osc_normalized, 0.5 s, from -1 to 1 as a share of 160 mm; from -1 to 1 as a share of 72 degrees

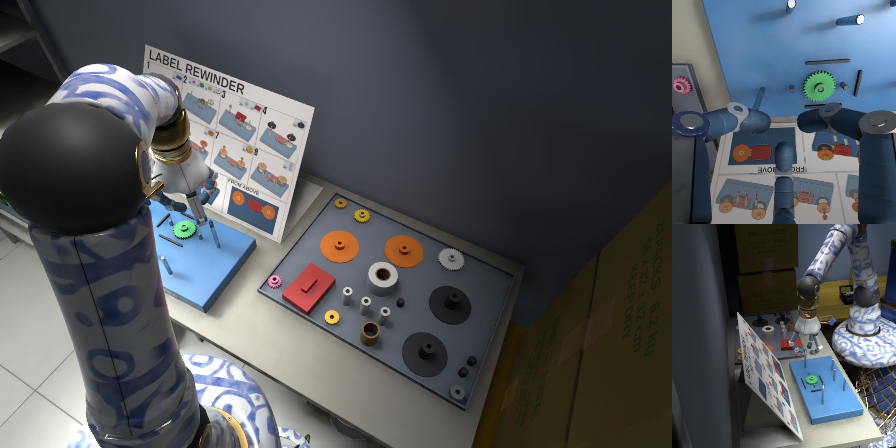R 459 113 133, 1 0 -100, 80 60 1, 28, tips 0 -22 133, 19 11 133, -18 11 133. Camera -12 -192 756, 61 5 -79, 12 -99 4

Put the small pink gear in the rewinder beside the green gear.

[-0.228, -0.644, -0.037, 0.002, 0.002, -0.221, 0.61, 0.000, 0.000, 0.000, 0.000, 0.000, 0.000, 0.000, 0.000, 0.000]
